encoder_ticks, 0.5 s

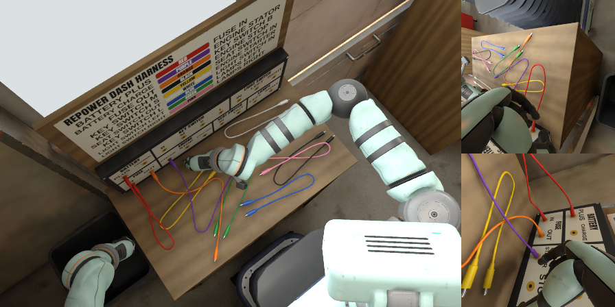R joints 96 34 -89 101 55 -63 52, 544 50 75, 47 -20 -86, 43 90 3, 48, tips 14 -2 105, 13 82 106, 5 36 62. L joints 82 103 -72 120 123 -66 -68, 465 358 166, 57 30 -76, 22 84 50, 10, tips 15 -23 90, 15 -56 91, 5 -36 62. Torso joints 208. Base. Camera 242 160 1075, 25 -18 -95, -60 -80 0
3141,2434,1034,3195,2679,1334,2645,48,14,-2,105,13,82,106,5,36,62,2979,3225,1231,3411,3449,1292,1275,10,15,-23,90,15,-56,91,5,-36,62,208,0,0,2048

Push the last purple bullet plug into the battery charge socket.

3122,2439,1022,3318,2745,868,3131,49,13,-3,105,13,82,106,5,36,62,2980,3226,1232,3411,3451,1290,1275,10,15,-23,90,15,-56,92,5,-36,62,207,0,0,2048
